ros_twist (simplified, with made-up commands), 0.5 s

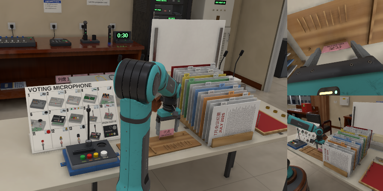R 471 -187 50, 0 0 -100, -35 94 0, 96. Base. Camera -781 103 737, 92 -12 -37, -10 -99 7

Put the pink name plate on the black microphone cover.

twist: {linear: {x: 0.000, y: 0.000, z: 0.025}, angular: {x: 0.00, y: 0.00, z: 0.00}}
gripper: {position: 0.075}
cmd_vel: {linear: {x: 0.000, y: 0.000}, angular: {z: 0.000}}
